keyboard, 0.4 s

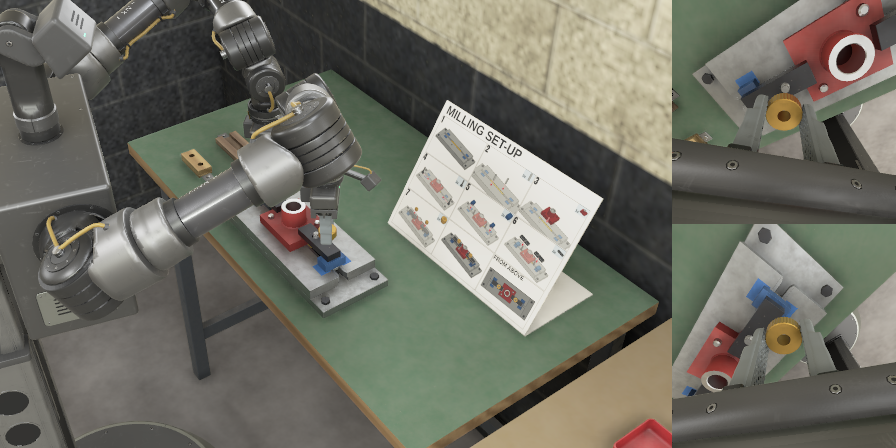R -30 1026 1222, 0 100 0, -7 0 -100, 33. L -146 1019 1416, 0 100 0, -13 0 -99, 33. Base. Camera 1163, -1 64 77, 100 1 0

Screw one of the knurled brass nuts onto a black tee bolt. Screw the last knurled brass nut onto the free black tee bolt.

R> a20 r9 w49 q7 x33 L> a1 f1 s1 x33
